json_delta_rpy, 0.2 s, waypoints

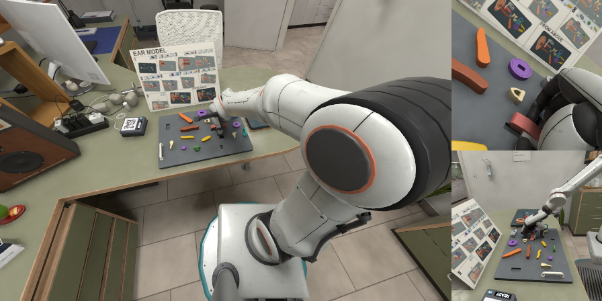R 551 199 13, 1 0 -100, 97 23 1, 14, tips 24 41 154, 24 91 156, 9 62 105, -14 57 94, -31 56 85. Camera 12 157 602, 56 0 -83, 0 -100 0

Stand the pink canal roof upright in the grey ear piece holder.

{"arm": {"position": {"x": 0.5, "y": 0.6, "z": -0.7}, "grip": 0.09, "thumb": {"thumb_x": 0.0, "thumb_y": 2.0, "thumb_z": 0.0}, "index": {"index_x": 0.0, "index_y": -1.0, "index_z": 0.0}, "middle": {"middle_x": 0.2, "middle_y": 0.1, "middle_z": -0.1}, "ring": {"ring_x": -0.1, "ring_y": -0.2, "ring_z": 0.7}, "little": {"little_x": 0.3, "little_y": 0.0, "little_z": 0.4}}}
